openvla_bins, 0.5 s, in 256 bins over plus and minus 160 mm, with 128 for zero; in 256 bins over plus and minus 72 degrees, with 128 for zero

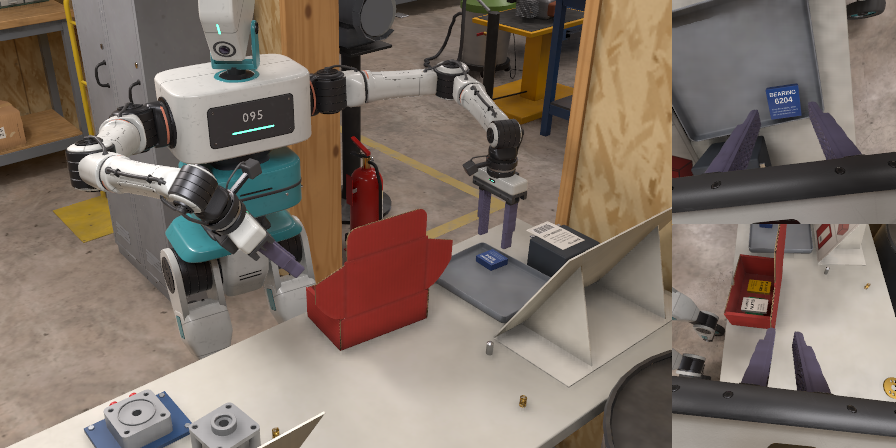R -80 71 1367, 55 49 68, 50 46 -73, 25. L 374 28 1815, 2 87 49, -54 -40 74, 68. Base. Camera 1812, -2 -87 -49

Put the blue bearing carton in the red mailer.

128 128 128 128 128 128 49 128 153 143 128 127 128 135 128 128 128
